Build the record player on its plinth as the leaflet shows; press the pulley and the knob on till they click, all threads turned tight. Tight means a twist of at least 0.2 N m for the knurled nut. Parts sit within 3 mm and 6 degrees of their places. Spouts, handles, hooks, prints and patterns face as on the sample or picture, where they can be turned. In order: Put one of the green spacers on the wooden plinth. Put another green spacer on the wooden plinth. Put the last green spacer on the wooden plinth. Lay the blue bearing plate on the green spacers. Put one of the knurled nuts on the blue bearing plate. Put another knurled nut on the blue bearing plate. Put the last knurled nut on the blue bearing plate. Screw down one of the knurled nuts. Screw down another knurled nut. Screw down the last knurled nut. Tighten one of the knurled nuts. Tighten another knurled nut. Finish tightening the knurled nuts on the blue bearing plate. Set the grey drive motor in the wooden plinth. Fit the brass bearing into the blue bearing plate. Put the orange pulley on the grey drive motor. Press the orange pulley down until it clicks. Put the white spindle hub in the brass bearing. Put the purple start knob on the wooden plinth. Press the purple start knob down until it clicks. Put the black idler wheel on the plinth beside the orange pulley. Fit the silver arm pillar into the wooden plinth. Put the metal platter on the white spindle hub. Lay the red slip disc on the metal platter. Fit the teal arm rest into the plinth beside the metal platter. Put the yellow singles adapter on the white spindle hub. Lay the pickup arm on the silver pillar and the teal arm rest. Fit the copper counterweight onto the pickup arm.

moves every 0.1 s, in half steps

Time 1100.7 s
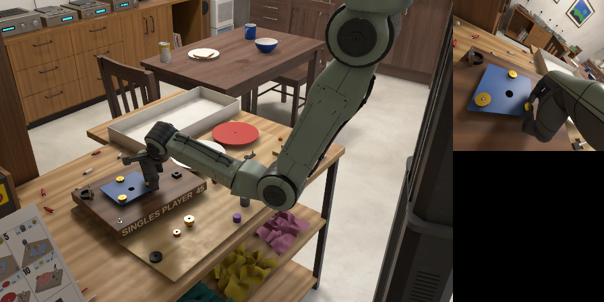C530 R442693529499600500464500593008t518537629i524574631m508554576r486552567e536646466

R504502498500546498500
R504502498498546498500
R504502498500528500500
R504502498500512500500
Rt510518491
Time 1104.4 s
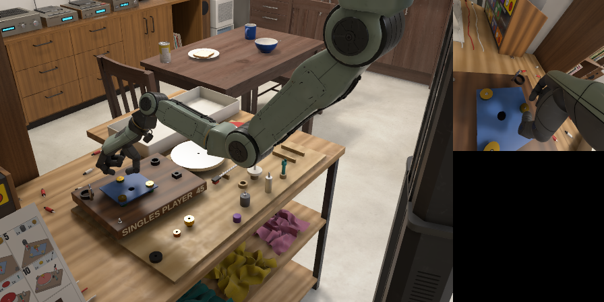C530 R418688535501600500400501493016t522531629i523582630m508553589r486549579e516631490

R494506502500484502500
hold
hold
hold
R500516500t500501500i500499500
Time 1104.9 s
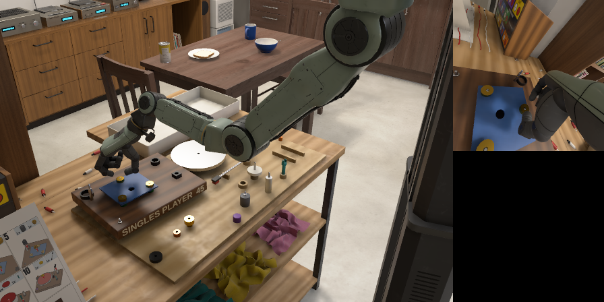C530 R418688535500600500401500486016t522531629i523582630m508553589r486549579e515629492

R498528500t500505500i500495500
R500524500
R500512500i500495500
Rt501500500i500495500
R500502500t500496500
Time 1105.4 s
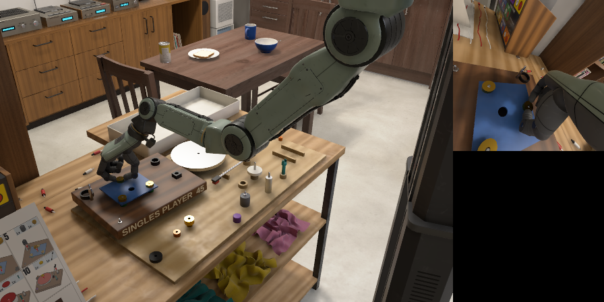C530 R418693535500600500401500486009t522536628i523576631m508553589r486549579e514629492

Rt501503498i501495497m500500499r500500499
Rt501511495i502489494m500500496r500500496
Rt502517493i503485492
Rt501513495i502488494m500500496r500500496
R500500498500502500500t502515494i503485493m500500496r500500497
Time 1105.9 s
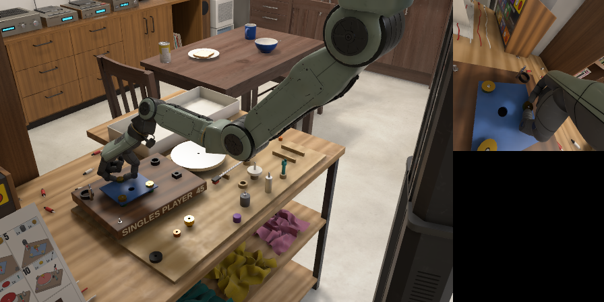C530 R417693536500600500401500486008t522536628i524574630m508553585r486549575e514629492

R500500498500514500500i503485492m500500496r500500497
R500502500500526500500t502517493i503482492m500500496r500501497
R502502500500532500500m500500496r500501497
R502502500500534500500
R502502500500534500500t505517492m500500497r500501497
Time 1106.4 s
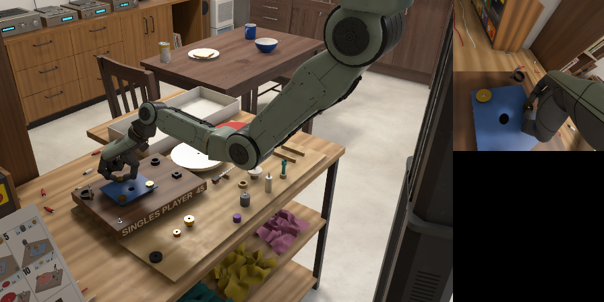C530 R417693535500600500400500509007t519537629i524574631m508553579r486550570e517633487

R502502502500532500500
R504504502500520500500m500501498r500501498
hold
hold
Rt507513494i503487493r500501500
Rt502505498i501495498r500501500
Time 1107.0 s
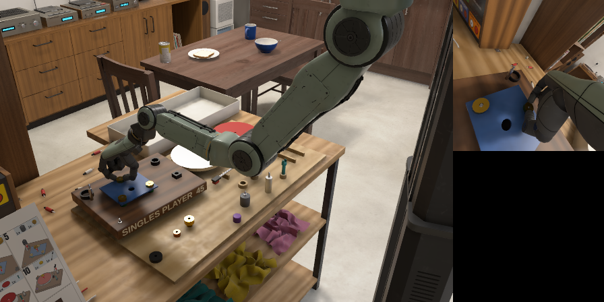C530 R417693535500600500403500523007t517537628i524574631m508554576r486551568e519635484

R504502502t500499500i500501500r500499500
R502502502r500499500
Rt500498500i499501500
Rt500498500
Rt500496500i500503500
Rt501496500i499506499m500499504r500499503
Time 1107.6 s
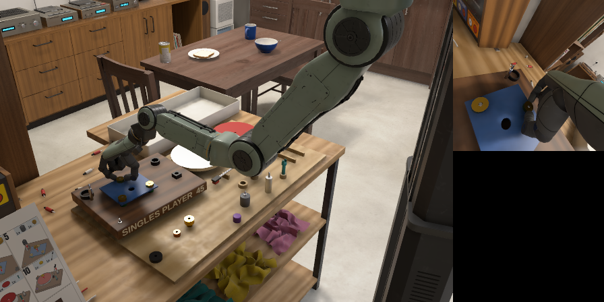C530 R418693535500600500403500523012t517534628i523576631m508554576r486551568e519635484

Rt503498500i499506499m500500507r500499506
Rt504500501i500503500m500500507r500499506
Rm500500507r500499507
R500496500t502500500i500499500m500499506r500499506
R504482498m500499505
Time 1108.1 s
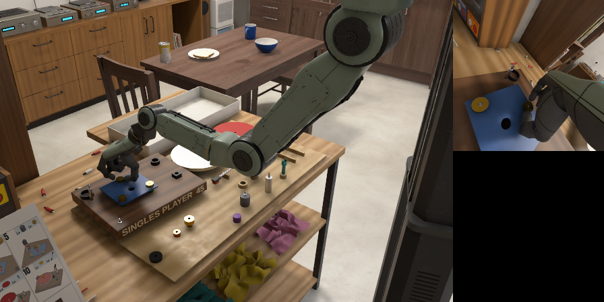C530 R418693535500600500403500524016t521532629i523581630m508553587r486548577e519635484

R514466499r500500502
R532460498
R548464495
R546472495
R534482496
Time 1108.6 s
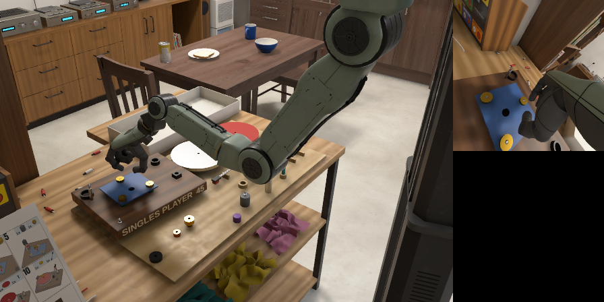C530 R427684535499600500403499524015t522532628i523581630m508552589r486548579e526639481

R518492497
hold
hold
hold
Rt501497505i500504507m499500505
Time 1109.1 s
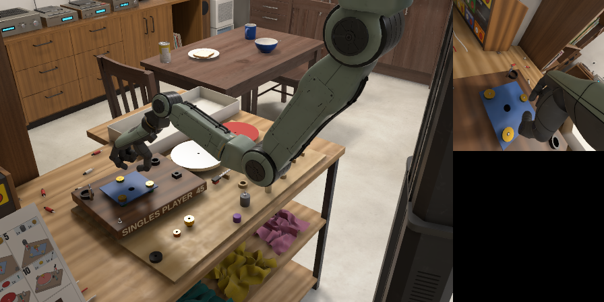C530 R429683534500600500403500524015t522532628i523581630m508552589r486548579e527640481

Rt501486515i501518517m498506526
Rt500473520i504534519m498532551
Rt501465513i505533510m501561551
Rt499471504i505519502m502563530
Rt497484499i505510498m501541507
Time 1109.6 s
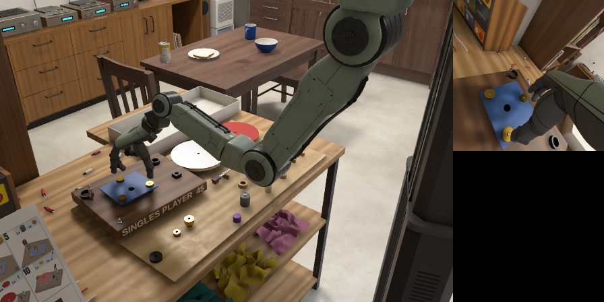C530 R429683534500600500403500524101t523494649i528620650m508608650r486548579e527640481

Rt497493498i503505499m501518500
hold
R504500500t499501500i500496500m500497500
R526500498t499505501i500492501m500492500
R550500496500498500500t500509501i500490500m500489500
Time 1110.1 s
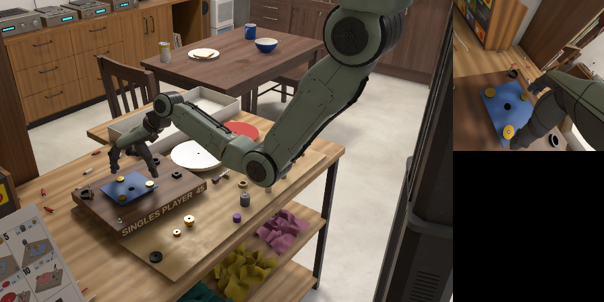C530 R431683534500600500403500524111t520490648i530620650m508621650r486548579e529641480

R575500493500496500500t500511501i500490500m500489500
R591500490500494498500t500511500i500490500m500489500
R599500489500494498500t500510500i500490500m500489500
R599500491500494498500t500510500i500490500m500489500
R599502491498494498500t500511500i500490500m500489500
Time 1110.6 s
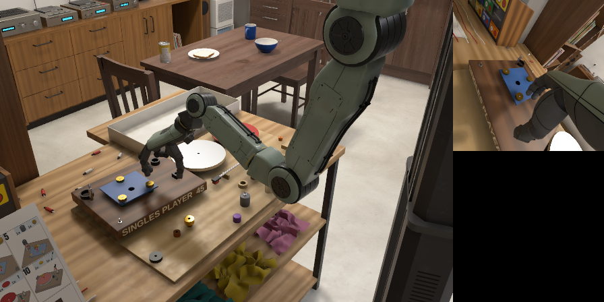C530 R456682532500600501402500519077t520507649i530603650m508603650r486548579e545648472

R599502491498494498500t500511500i500490500m500494500
R601502491498494498500t500509500i500495500m500495500
R601500491500494498500t500503500i500496500m500496500
R599500489500494498500t500502500
R599502489498494498500t500502500i500497500
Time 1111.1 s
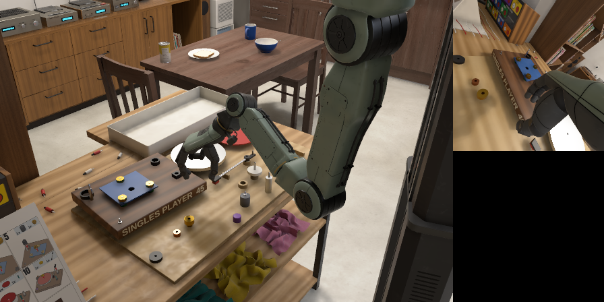C530 R483682530499600501401499513056t520518649i530593650m508593650r486548579e559651462

R599504491498494498500t500512498i500493499m500494498r500500497
R599506491498494498500t499500500i501500500m500499500r500500501
R597514491498494498500t500498500i500502500m500501500r500500501
R591520492500494498500m500503501
R571526495
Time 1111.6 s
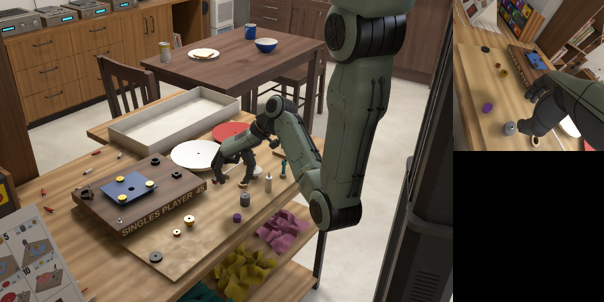C530 R510685527499600500400499508053t519520648i530592650m508592650r486548580e565652451

R546526495500498496500
R522516498
hold
hold
hold
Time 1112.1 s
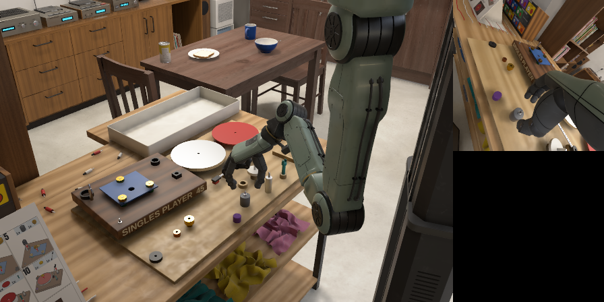C530 R516688527500600500400500507054t520520648i530592650m508593650r486548580e566652448

hold
hold
hold
R500520500t500504500i500497500m500496500
R500538500t500506500i500496500m500495500
R500540500i500495500m500495500
